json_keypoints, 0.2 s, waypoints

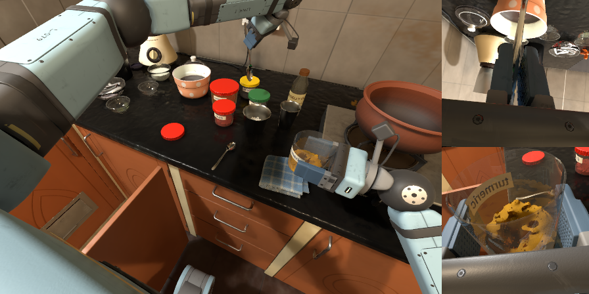R 465 -15 179, 9 100 -4, 100 -9 0, 72. L 794 242 277, 18 56 -81, -97 26 -3, 10. Camera 140 35 495, 62 30 -73, 44 -90 0
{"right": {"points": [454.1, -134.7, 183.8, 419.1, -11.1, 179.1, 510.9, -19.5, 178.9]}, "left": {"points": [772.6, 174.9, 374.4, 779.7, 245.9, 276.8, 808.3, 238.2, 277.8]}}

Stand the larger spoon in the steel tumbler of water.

{"right": {"points": [454.0, -134.9, 183.9, 423.8, -11.7, 179.2, 506.1, -19.2, 179.1]}, "left": {"points": [765.7, 127.4, 374.9, 778.5, 195.1, 276.1, 797.8, 189.6, 276.9]}}
